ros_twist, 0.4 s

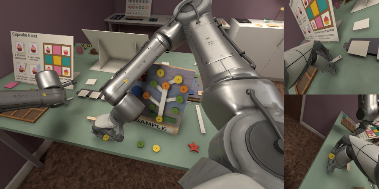R 453 -110 3, 0 0 -100, 78 62 0, 11, tips 17 32 122, 18 72 122, 7 47 74, -11 44 66. L 790 -23 3, 0 0 -100, -100 -4 0, 1, tips 18 -39 122, 19 -64 123, 7 -48 69, -11 -45 62. Base. Head -36 42. Camera 123 -51 520, 60 -44 -67, -59 -81 0

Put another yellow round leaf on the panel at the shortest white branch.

right_twist: {linear: {x: -0.004, y: -0.012, z: 0.049}, angular: {x: 0.01, y: 0.00, z: 0.02}}
right_gripper: {position: 0.000}
right_thumb: {thumb_x: 0.000, thumb_y: 0.000, thumb_z: 0.000}
right_index: {index_x: 0.000, index_y: 0.000, index_z: 0.000}
right_middle: {middle_x: 0.000, middle_y: 0.000, middle_z: -0.010}
right_ring: {ring_x: 0.000, ring_y: 0.003, ring_z: -0.008}
left_twist: {linear: {x: -0.024, y: 0.001, z: 0.066}, angular: {x: 0.00, y: 0.00, z: 0.04}}
left_gripper: {position: 0.000}
left_thumb: {thumb_x: 0.000, thumb_y: 0.000, thumb_z: 0.000}
left_index: {index_x: 0.000, index_y: 0.000, index_z: 0.000}
left_middle: {middle_x: 0.000, middle_y: 0.000, middle_z: 0.000}
left_ring: {ring_x: 0.000, ring_y: 0.000, ring_z: 0.000}
cmd_vel: {linear: {x: 0.000, y: 0.000}, angular: {z: 0.000}}
head: {pan: 0.00, tilt: 0.00}
